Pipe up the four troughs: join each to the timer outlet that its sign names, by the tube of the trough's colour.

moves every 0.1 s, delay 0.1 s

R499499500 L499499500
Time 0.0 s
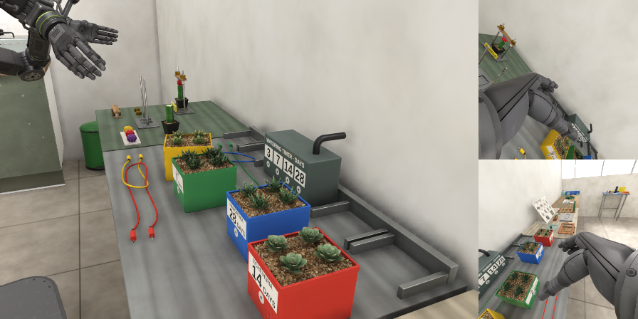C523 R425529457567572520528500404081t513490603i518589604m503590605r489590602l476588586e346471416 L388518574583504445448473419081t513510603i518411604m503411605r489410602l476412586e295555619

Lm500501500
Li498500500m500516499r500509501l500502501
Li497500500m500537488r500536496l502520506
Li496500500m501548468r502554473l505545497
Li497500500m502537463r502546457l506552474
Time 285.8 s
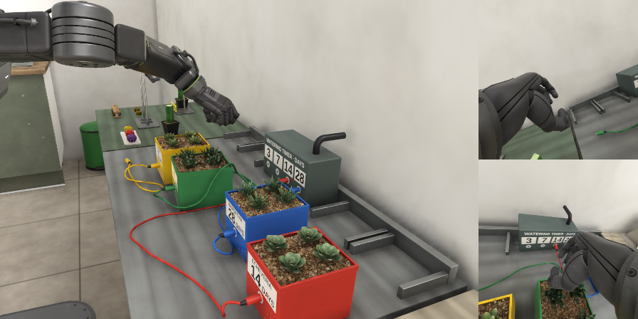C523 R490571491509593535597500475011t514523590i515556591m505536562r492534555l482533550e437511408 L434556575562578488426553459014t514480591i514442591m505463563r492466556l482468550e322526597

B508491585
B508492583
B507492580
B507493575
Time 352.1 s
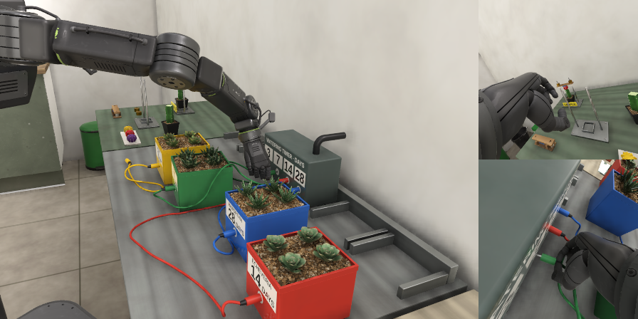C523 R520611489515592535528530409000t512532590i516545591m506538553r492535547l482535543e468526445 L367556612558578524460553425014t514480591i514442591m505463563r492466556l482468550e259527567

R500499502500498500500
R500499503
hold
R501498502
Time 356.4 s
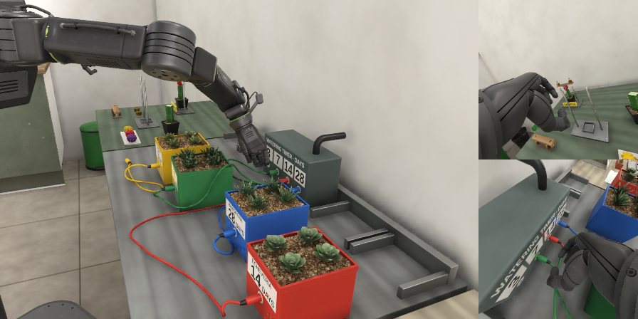C523 R517597491523586545542533416011t515523591i514556591m505536562r492534555l482533550e467519431 L367556613558578524460553425014t514480591i514442591m505463563r492466556l482468550e259526567

R477458530505476500500e498488488
R472458530505476500500e498489489
R467459530504476500500e497489492
R460460529503476499500e497491493
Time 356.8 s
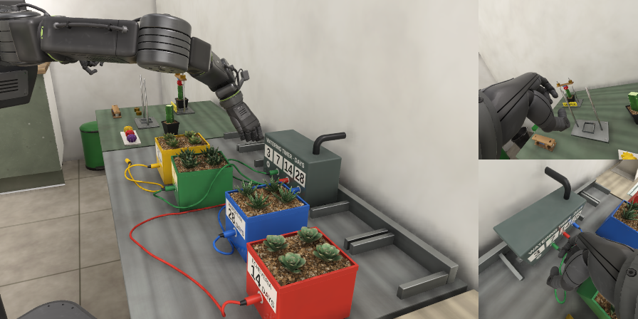C523 R509582502510583555564537433011t515523591i514556591m505536562r492534555l482533550e466515426 L367556613558578524460553425014t514480591i514442591m505463563r492466556l482468550e259526567

R454460528502476499500
R451460526502476498500
R449461526502476498500
R448470524502477498500
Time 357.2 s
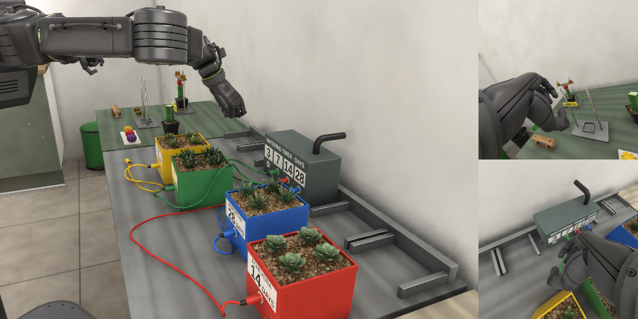C523 R493568512495582557581537455011t515523591i514556591m505536562r492534555l482533550e465512424 L367556613558578524460553425014t514480591i514442591m505463563r492466556l482468550e259527567

R447481523501476498500
R448498519499476497500
R448514515497476496500e504499513
R448526512497477495500e504500518
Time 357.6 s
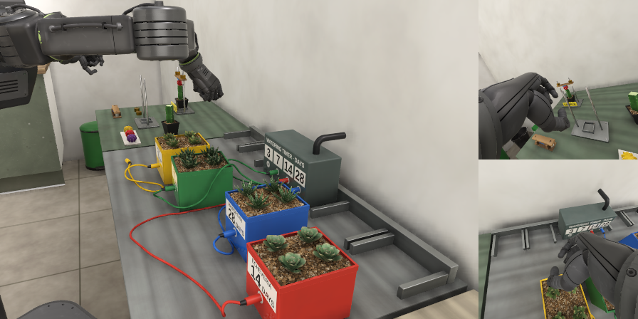C523 R475561520481582555592534480011t515523591i514556591m505536562r492534555l482533550e466511426 L367556613558578524460553425014t514480591i514442591m505463563r492466556l482468550e259527567

R447532510497477495500
R447534509497477495500
R447534509497477494500
R447535510498477494500
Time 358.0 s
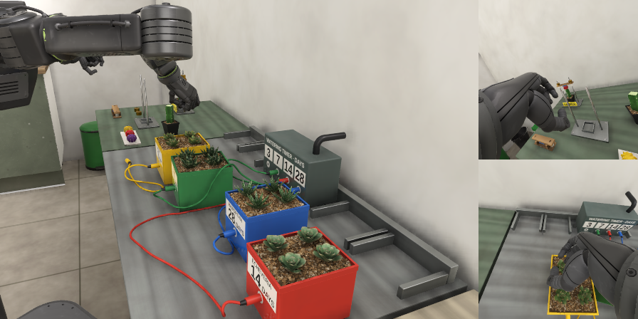C523 R456571524473585545596527506011t515523591i514556591m505536562r492534555l482533550e467511432 L367556613558578524460553425014t514480591i514442591m505463563r492466556l482468550e259527567

R447536510498477493500
R447535509499476493500
R447535509499476493500e499518544
R447535508500477493500e497519545
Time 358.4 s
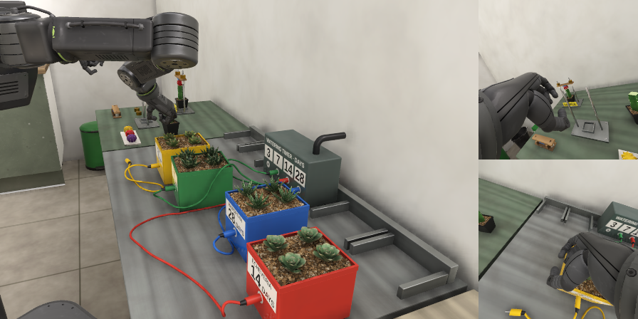C523 R438584527469589534593520532011t515523591i514556591m505536562r492534555l482533550e469516445 L367556613558578524460553425014t514480591i514442591m505463563r492466556l482468550e259527567

R448536506501478493500e494522545
R456537495505481493500
R468536484508485493500e494538503
R484532475510491494500e495540479
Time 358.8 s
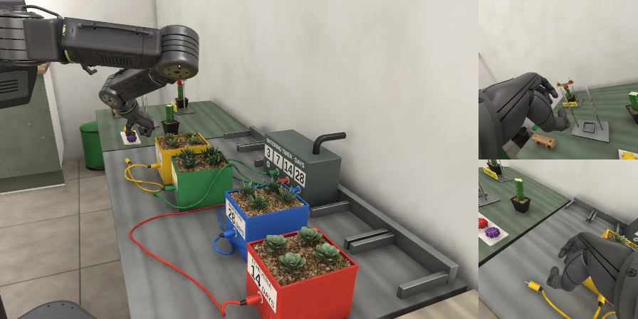C523 R420597529469591527582511556011t515523591i514556591m505536562r492534555l482533550e467524460 L367556613558578524460553425014t514480591i514442591m505463563r492466556l482468550e259527567

R496527474509496496500e496535468
R501519482e496525472
R502513491503500499500e497515484
R501506497e498507493
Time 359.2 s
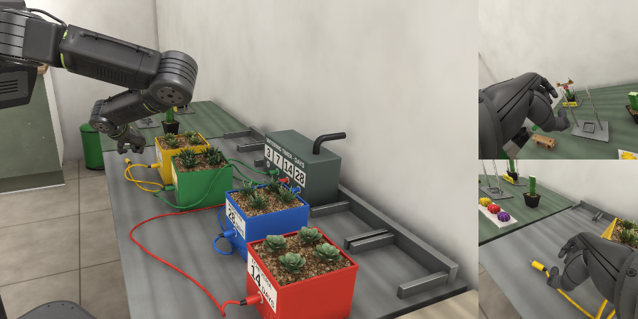C523 R416607522472590533578501563011t515523591i514556591m505536562r492534555l482533550e465537452 L367556612558578524460553425014t514480591i514442591m505463563r492466556l482468550e259527567

R500503499
hold
hold
R500500499
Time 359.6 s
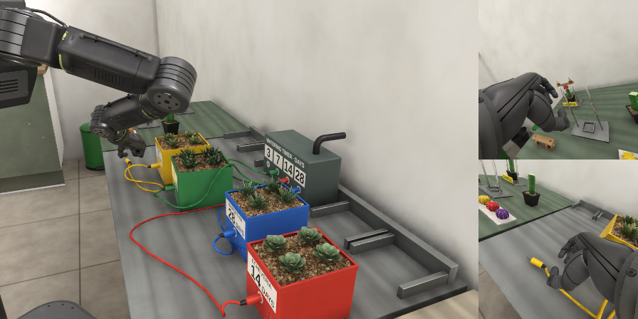C523 R416609521473590534578500563011t515523591i514556591m505536562r492534555l482533550e465539450 L367556613558578524460553425014t514480591i514442591m505463563r492466556l482468550e259526567

hold
hold
hold
R497505503500503500500
R495512507500505500500
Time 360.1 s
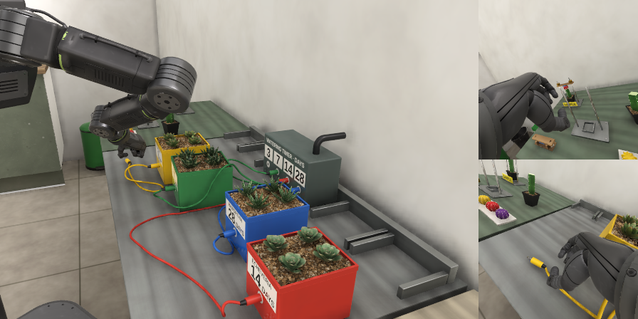C523 R416609521473590534578500563011t515523591i514556591m505536562r492534555l482533550e465539450 L367556613558578524460553425014t514480591i514442591m505463563r492466556l482468550e259526567

R494518510500506500500
R494520510500506500500
R495518507
R496516503
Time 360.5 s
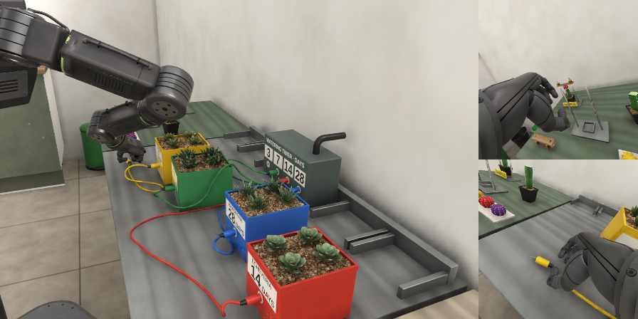C523 R414615525475590536582500557011t515523591i514556591m505536562r492534555l482533550e462544455 L367556613558578524460553425014t514480591i514442591m505463563r492466556l482468550e259526567

R498511501
R499507500
R500503500
hold
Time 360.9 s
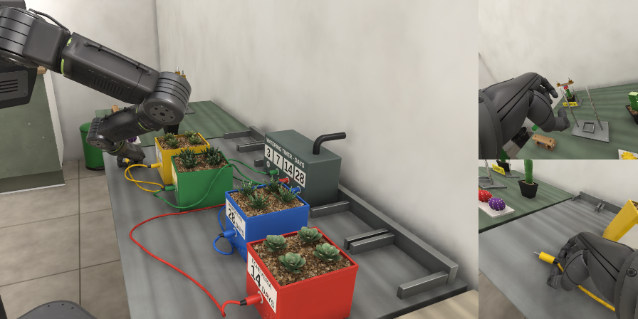C523 R414619526475590536582500557011t515523591i514556591m505536562r492534555l482533550e460548457 L367556613558578524460553425014t514480591i514442591m505463563r492466556l482468550e259526567

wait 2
Rt500505500i501495500
R500499499
hold
Ri500495500
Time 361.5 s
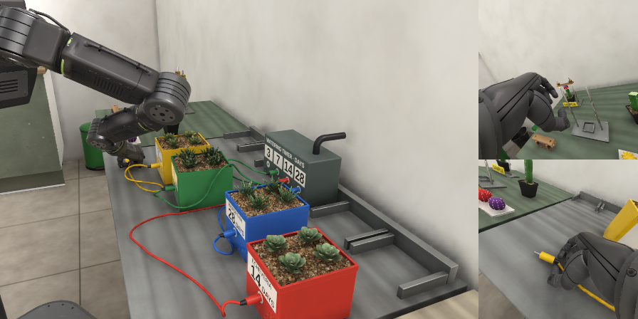C523 R414619526475590536582500557007t515526591i515553592m505536562r492534555l482533550e460548457 L367556613558578524460553425014t514480591i514442591m505463563r492466556l482468550e259526567

Ri500495500
Rt500501500i500495500
Rt500502500i501495500
Rt500503500i501495500
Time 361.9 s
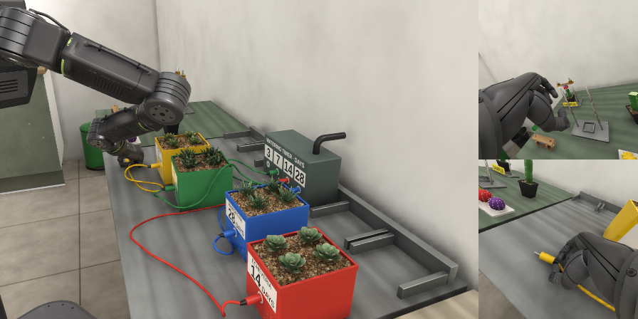C523 R414619526475590536582500557002t515528591i515548592m505536562r492534555l482533550e460548457 L367556613558578524460553425014t514480591i514442591m505463563r492466556l482468550e259526567

Rt500504500i500501500
Rt500505499i500501499
Rt500506499
hold
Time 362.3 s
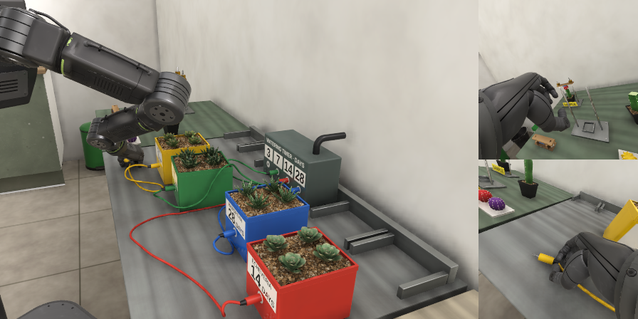C523 R414619526475590536582500557000t514530591i516548592m505537562r492534555l482533550e460548457 L367556613558578524460553425014t514480591i514442591m505463563r492466556l482468550e259526567

Rt501502500
Rt501503498i500495498m500500499
Rt501507496i501491496m500500497r500500497l500500498
Rt502510494i502489494
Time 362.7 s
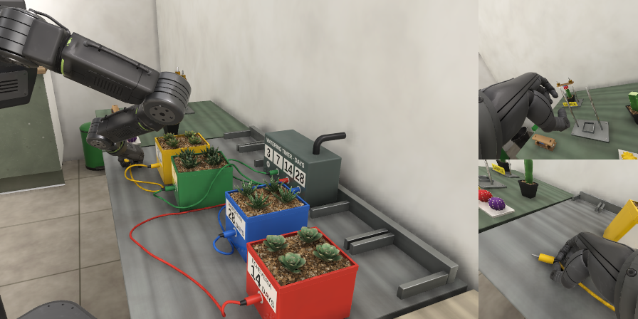C523 R414619526475590536582500557000t514532591i516549592m505537562r492534555l482533550e460548457 L367556613558578524460553425014t514480591i514442591m505463563r492466556l482468550e259526567

Rm500500497
Rt502510494m500500497r500500498l500500498
Rr500500498
Rm500500497r500500498l501500498
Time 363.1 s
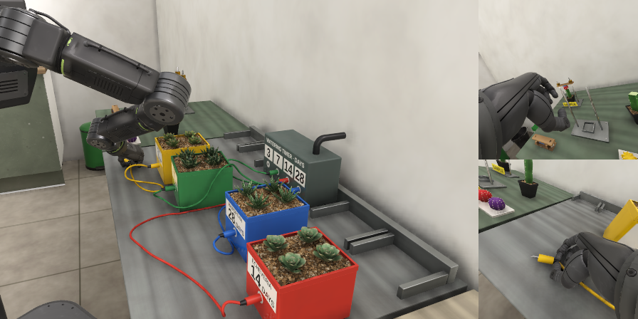C523 R414619526475590536582500557000t515532590i518547591m505537558r492534552l482533547e460548457 L367556613558578524460553425014t514480591i514442591m505463563r492466556l482468550e259526567

Rr500500498l501501498
Rm500500498r500500498
Rm500500498r500500498l500500498
hold
Rt501508495i499492495l500500499
Rt500502498i498497498m500500503r500500502l500500501
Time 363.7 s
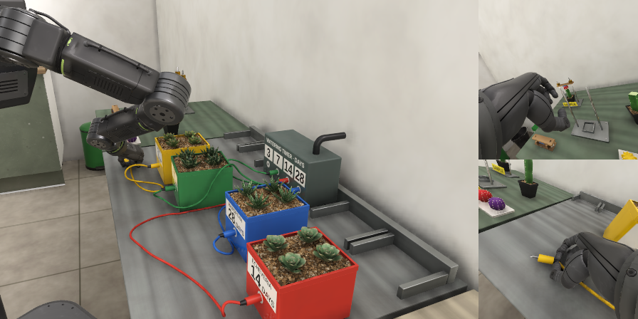C523 R414619526475590536582500557000t515532590i518547591m505537554r492534549l482534544e460548457 L367556613558578524460553425014t514480591i514442591m505463563r492466556l482468550e259526567

Rt500493501i497506500m500500505r500500503l500499504
Rt500491500i498509500m500500505r500500506
Rt501491500i499510500
Rt500495500i499506500m500500502
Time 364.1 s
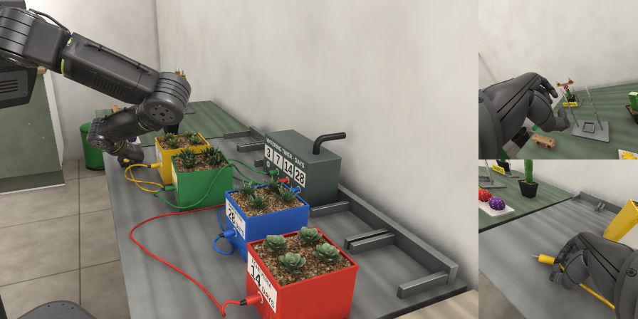C523 R414619526475590536582500557004t514527591i515551591m505536558r492534552l482533547e460548457 L367556613558578524460553425014t514480591i514442591m505463563r492466556l482468550e259526567

Ri500502500m500500503l500500501
Rl500500501
R500499499i500499500r500500501l500500502
R500498499e501497503
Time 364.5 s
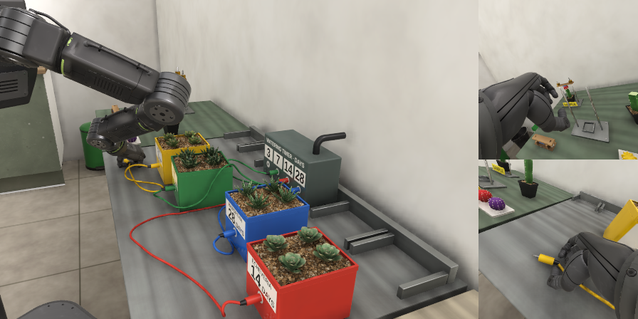C523 R414619526475590536582500557012t514522591i514557591m505536562r492534555l482533548e460548457 L367556613558578524460553425014t514480591i514442591m505463563r492466556l482468550e259526567

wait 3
R500499499
hold
hold
R499500499500495500500
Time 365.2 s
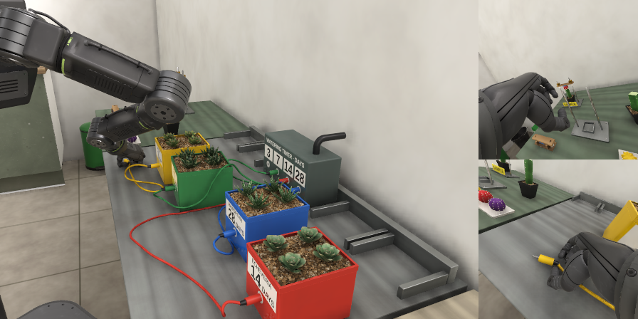C523 R414619526475590536582500557011t514522591i514556591m505536562r492534556l482533550e461547458 L367556613558578524460553425014t514480591i514442591m505463563r492466556l482468550e259526567

R499500500500489500500
R499500500500485500500
R499500500500486500500
R499500499500490500500
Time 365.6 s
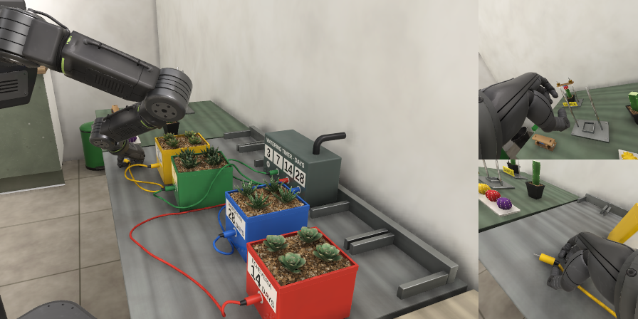C523 R413619526472590533576500565011t514522591i514556591m505536562r492534556l482533550e462545457 L367556613558578524460553425014t514480591i514442591m505463563r492466556l482468550e259526567

hold
hold
hold
Rt500503500i500498500
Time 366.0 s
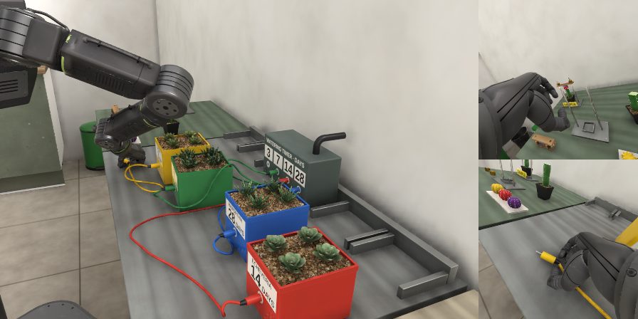C523 R413619526469590531570500571011t514522591i514556591m505536562r492534556l482533550e462544456 L367556613558578524460553425014t514480591i514442591m505463563r492466556l482468550e259526567

Rt500505500i500495501
hold
Ri500495500
Ri501494500
Rt500501500i501494500
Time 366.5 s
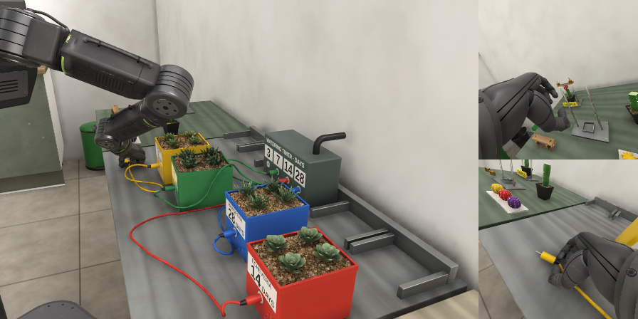C523 R413619526469590531570500571005t514527591i515552592m505536562r492534556l482533550e462544456 L367556613558578524460553425014t514480591i514442591m505463563r492466556l482468550e259526567

Rt500502500i501494500
Rt500503500i500494499
Rt500504500i500500499
Rt500505499
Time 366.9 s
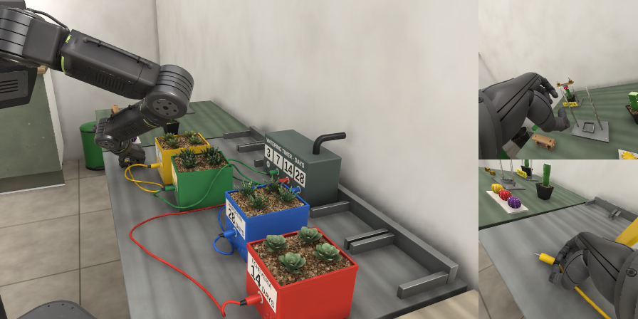C523 R413619526469590531570500571001t514528591i516546593m505536562r492534556l482533550e462544456 L367556613558578524460553425014t514480591i514442591m505463563r492466556l482468550e259526567

Rt501502498i501496498
Rt501505496i501491496m500500498r500500498l500500499
Rt502508495i502488494m500500497l501500498
Rt502510495i503489494r500500497
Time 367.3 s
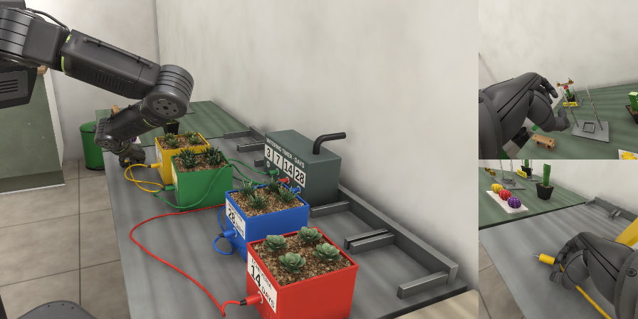C523 R413619526469590531570500571000t514529590i516545592m505536562r492534555l482533550e462544456 L367556613558578524460553425014t514480591i514442591m505463563r492466556l482468550e259526567

Ri502490494m500500497l501501498
Rr500500498l501500498
Rt502511495i502490494m500500497r500500498l500500498
Rr500500498l500500498
